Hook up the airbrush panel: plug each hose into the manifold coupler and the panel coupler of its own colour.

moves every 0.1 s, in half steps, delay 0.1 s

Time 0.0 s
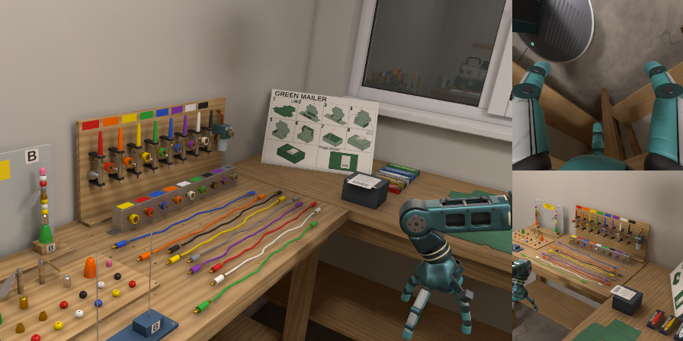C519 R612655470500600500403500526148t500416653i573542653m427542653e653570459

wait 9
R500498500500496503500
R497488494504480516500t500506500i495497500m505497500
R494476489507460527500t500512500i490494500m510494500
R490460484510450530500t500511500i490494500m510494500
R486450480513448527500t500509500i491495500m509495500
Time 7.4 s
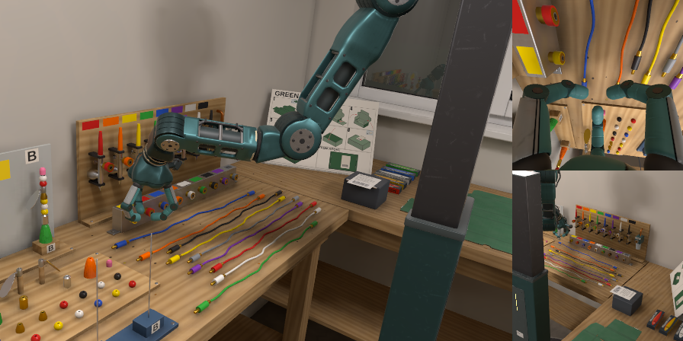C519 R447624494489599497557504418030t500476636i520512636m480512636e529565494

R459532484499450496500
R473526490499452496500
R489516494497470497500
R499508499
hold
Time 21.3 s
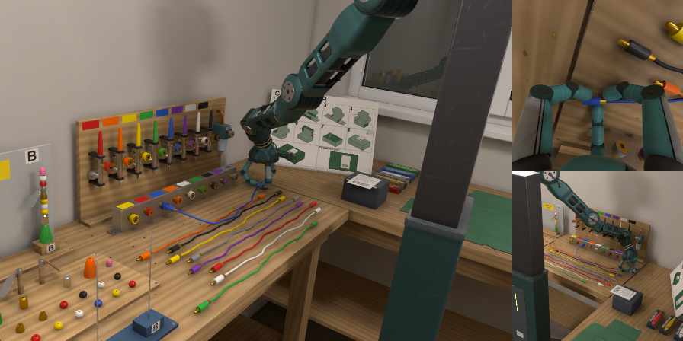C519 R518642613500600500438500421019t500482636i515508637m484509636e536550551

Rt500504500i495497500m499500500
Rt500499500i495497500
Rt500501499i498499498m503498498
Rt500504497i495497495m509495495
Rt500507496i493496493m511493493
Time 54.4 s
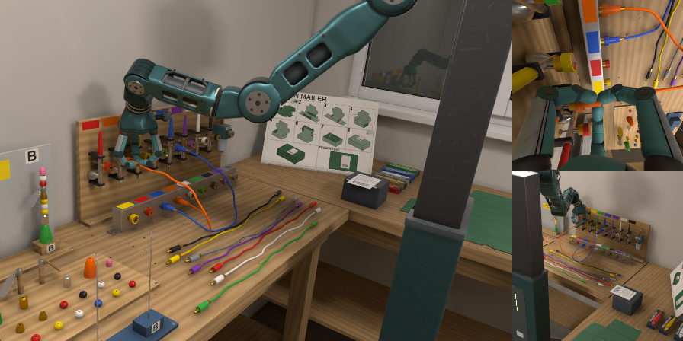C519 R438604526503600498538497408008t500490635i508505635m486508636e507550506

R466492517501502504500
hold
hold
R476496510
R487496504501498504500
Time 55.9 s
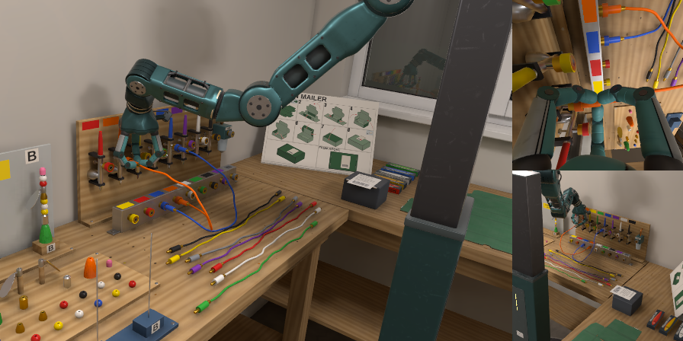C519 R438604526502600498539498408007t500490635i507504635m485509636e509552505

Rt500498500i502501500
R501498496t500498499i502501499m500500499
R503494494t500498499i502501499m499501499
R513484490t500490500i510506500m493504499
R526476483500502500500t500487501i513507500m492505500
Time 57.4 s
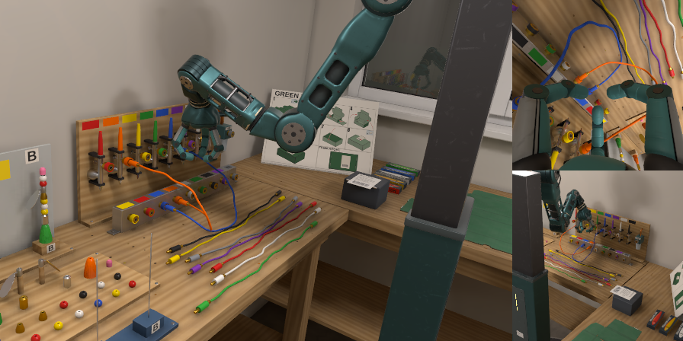C519 R476599541503600500484501401031t500476636i521512637m480512637e530565508

R580522584504538499500
R582530583504540499500
R579538583504540499500
R576546580504538499500
R573550577504538501500
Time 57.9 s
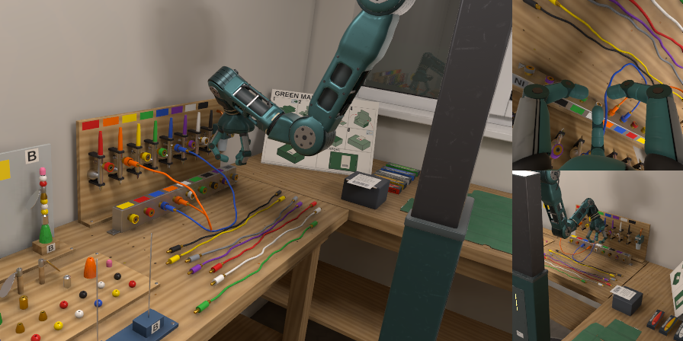C519 R498607563504600502450504414031t500476636i521512637m480512637e541568514

R574552575504536501500
R576552577504536499500
R573552577504538499500
R569550573506538500500
R563546567506536500500
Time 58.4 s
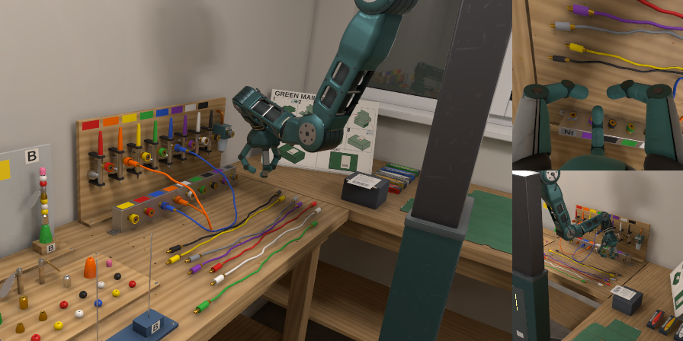C519 R516620582504600503425505434031t500476636i521512637m480512637e546568521

R555538558506536500500
R545530548506538500500
R532522536506538500500
R522516526504534501500
R511510511503522500500
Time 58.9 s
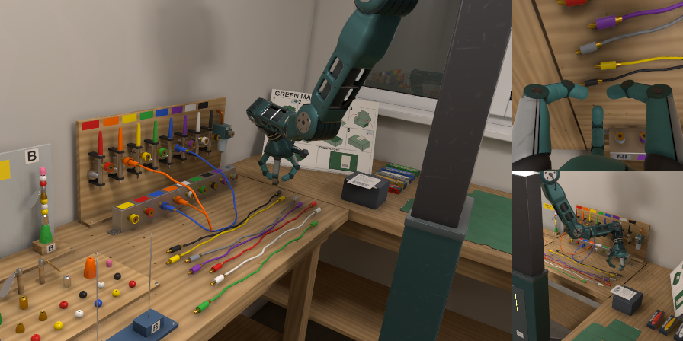C519 R531630597505600506406507467031t500476636i521512637m480512637e545564532

R503506503
hold
hold
hold
R499500501500518503500
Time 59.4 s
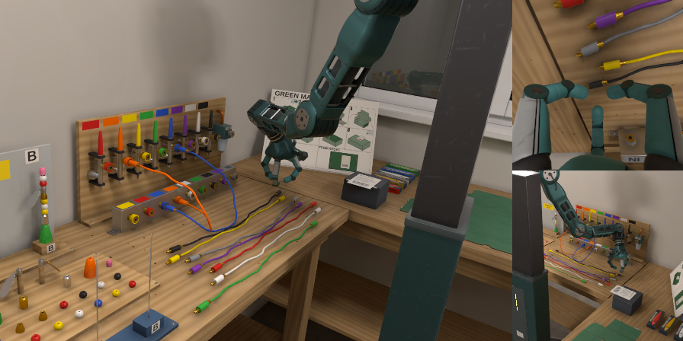C519 R532632598505600506404507473031t500476636i521512637m480512637e545563535

R496498504501536504500
R493496507503544506500
R494496506503544506500
R494496506503544506500
R496498504503540506500
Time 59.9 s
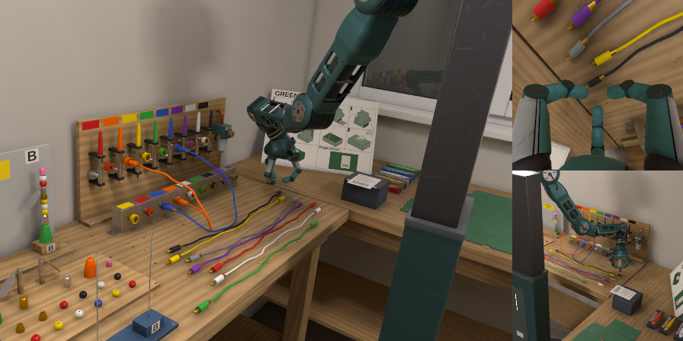C519 R531631600503600507400503507031t500476636i521512637m480512637e543560540

R497500503501526504500
R499504501
hold
hold
hold
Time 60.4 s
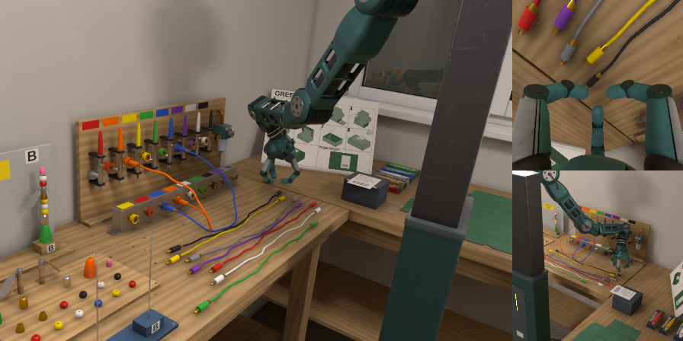C519 R530631600502600507403500523031t500476636i521512637m480512637e542558544

R501514493500502500500
R503530489500504500500
R503536489500504500500
R501534493500504500500
R500530497
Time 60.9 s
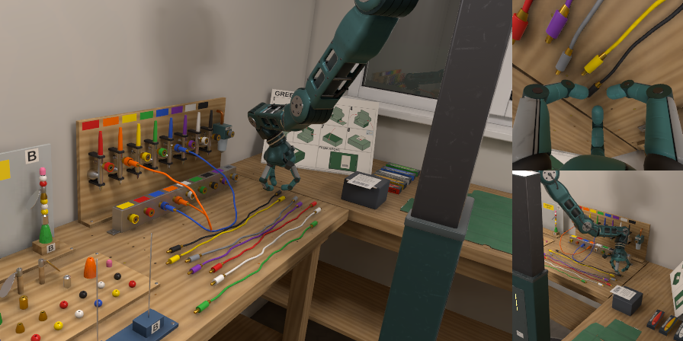C519 R530637598502600507403500525031t500476636i521512637m480512637e542557544

R500522500
R500514500
R500508500
R500502500
hold
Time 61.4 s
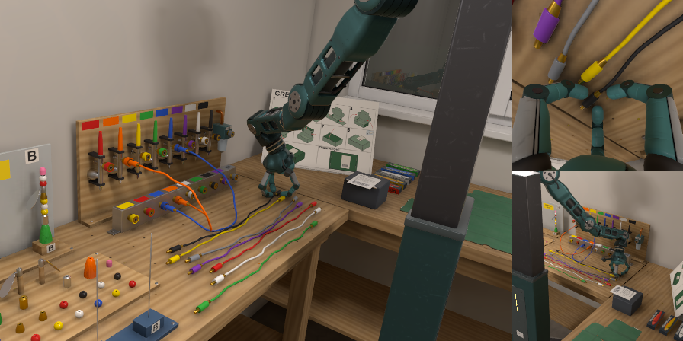C519 R530642598502600507403500526031t500476636i521512637m480512637e540555546

hold
Rt500502500i498499500m503499500
Rt500505500i496497500m504497500
hold
Rt500504500i496497500m504497500
Rt500503500i496497500m504497500
Rt500503500i496497500m504497500
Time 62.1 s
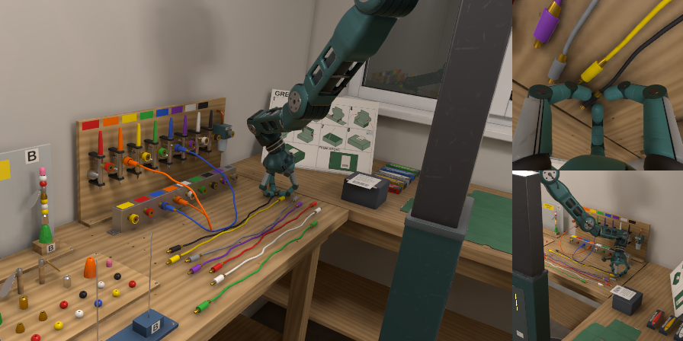C519 R530642598502600507403500526021t500481636i517510637m484509637e540555546

Rt500504500i495497500m505497500
Rt500499500i495497500m505497500
Rt500500499i499499499m501499499
Rt500505497i494497495m506496495
Rt500510495i490495492m510494492
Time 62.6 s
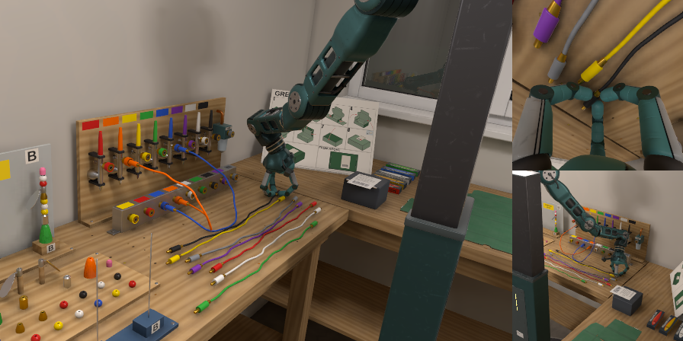C519 R530642598502600507403500526013t500482637i511507637m489507638e540555546

Rt500512493i488493490m513492489
Ri489494491
Rt500511494i490494492
R500502500
R500504500
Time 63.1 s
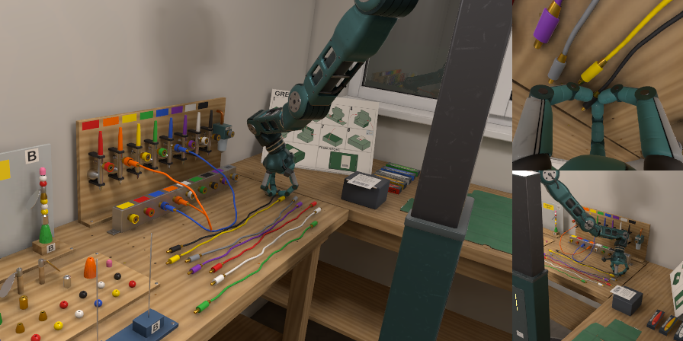C519 R530642598502600507403500526009t500483636i508505635m490506636e540555546

R500504500
R500494500
R499484499
R499472499
R500464500500496500500
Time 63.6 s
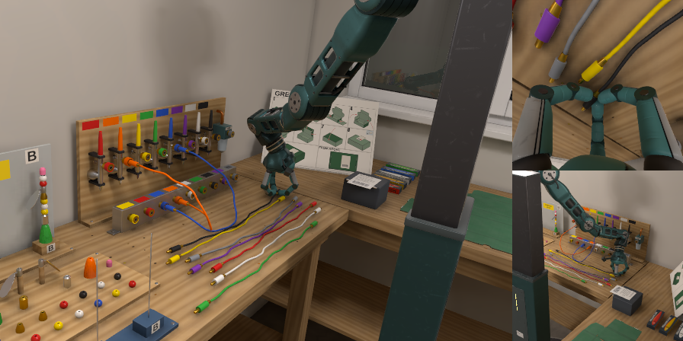C519 R530641598502600507403500526009t500483636i508505635m490506636e541556546

R501450501497478500500
R503434503494456500500
R504414504493446501500
R506400503493444501500
R507394504494446503500
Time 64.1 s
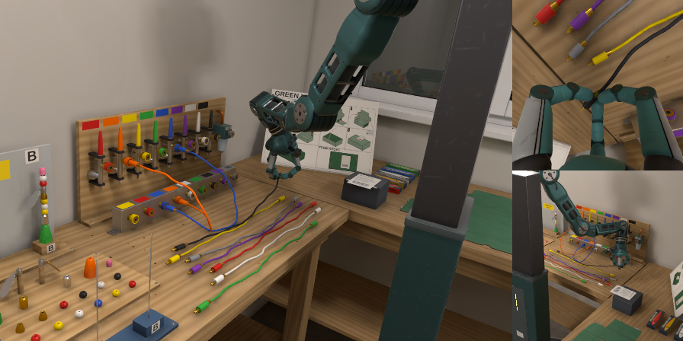C519 R530628598500600505400500504009t500483636i508505635m490506636e544561538

R503396500494446503500
R485414482496446504500
R463446460496448504500
R447498446496460504500
R438542440496472504500
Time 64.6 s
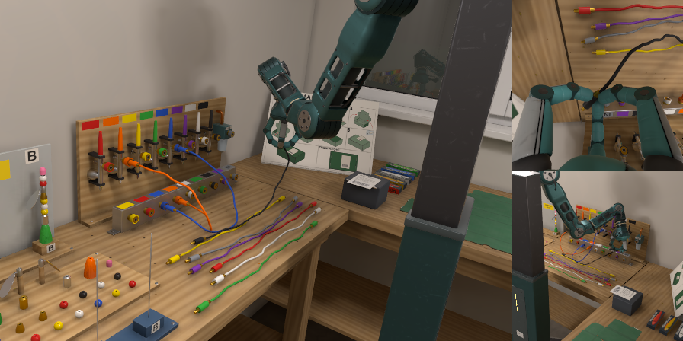C519 R528601595496600499413496451009t500483636i508505635m490506636e546564533

R437566436494476506500
R440570439494478506500
R440572442494478506500
R437570447496478507500
R437568461494476508500
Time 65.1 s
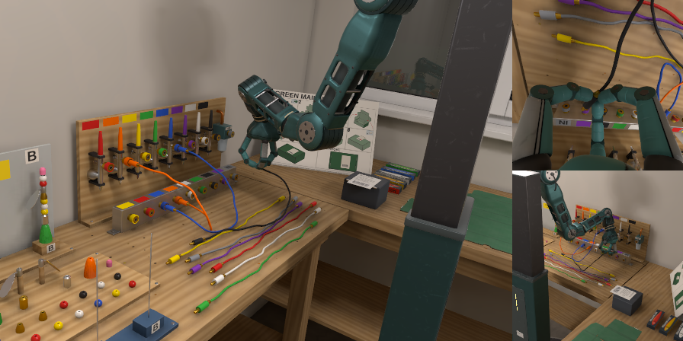C519 R513615580493600494425491434009t500483636i508505635m490506636e546568522

R438562477496474510500
R446550494497474508500
R458538508497474508500
R469526514497472508500
R480514514499474510500
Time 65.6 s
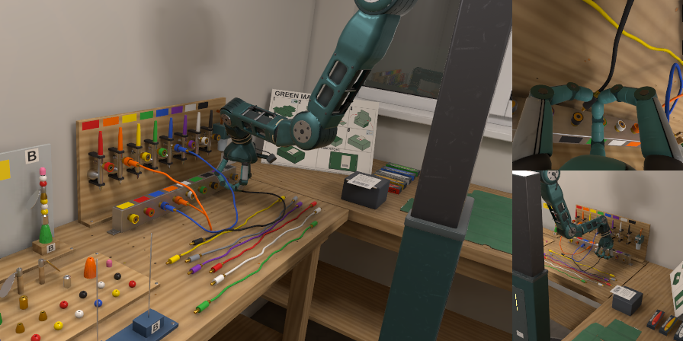C519 R496632573489598486446482418009t500483636i508505635m490506636e542567522

R491506508
R497502503500496503500
hold
hold
hold
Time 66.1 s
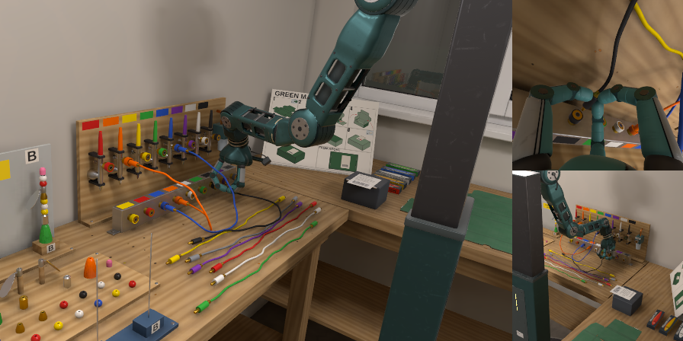C519 R493634575486598484457479412009t500483636i508505635m490506636e541566523

R494500506501500501500
R487500510501502501500
R484500513501502501500
R483500511
R484500510
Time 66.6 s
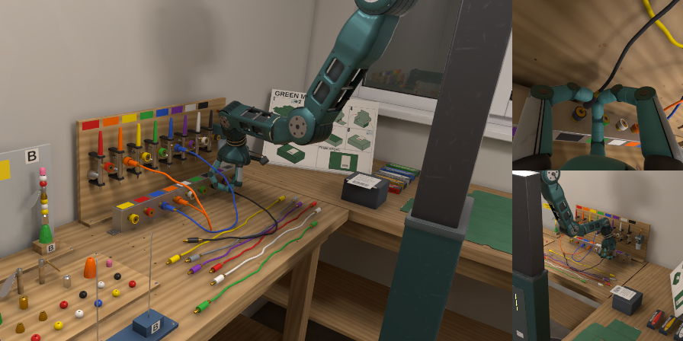C519 R491634576485598485457480412009t500483636i508505635m490506636e539565525

R484498510
R487496510
hold
hold
hold
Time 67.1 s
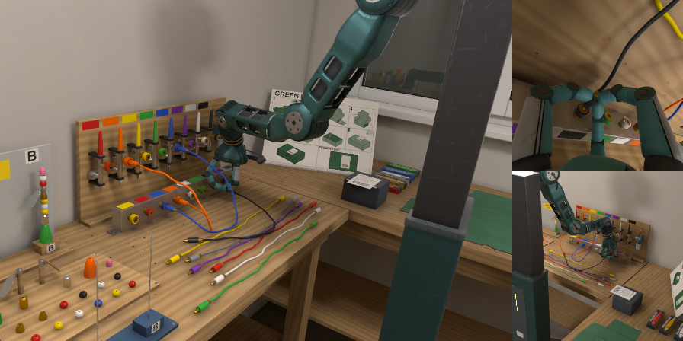C519 R489635577486598484457480412008t500483636i508505635m491505636e537564527

hold
hold
R486496511501498501500t500517490i484491485m518490483
R479494515t500522484i478488476m524486474
R473492518t500523483i478487475m524486473
